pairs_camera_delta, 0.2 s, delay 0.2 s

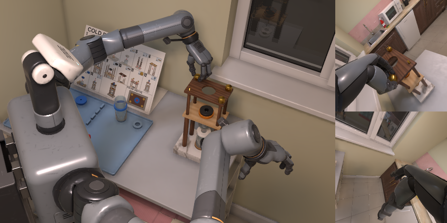R 252 153 1220, -3 69 72, 92 -27 30, 96, tips 17 -13 122, 29 106 123, 6 107 125, -18 107 121. L 114 -139 1742, -3 69 72, -75 -49 44, 17, tips 17 -30 123, 25 -65 125, 6 -62 124, -13 -41 59. Base. Camera 2315, 3 -69 -72

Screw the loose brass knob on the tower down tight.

R: position x=+0 y=+0 z=+0 | L: position x=+0 y=-1 z=-1 rotation rx=+0.3 ry=-2.7 rz=-2.5 grip=-2 thumb thumb_x=+0 thumb_y=+0 thumb_z=+0 index index_x=+0 index_y=+0 index_z=+0 middle middle_x=+0 middle_y=+0 middle_z=+0 ring ring_x=+0 ring_y=+0 ring_z=+0 | base forward=+0 left=+0 turn_left=+0.0
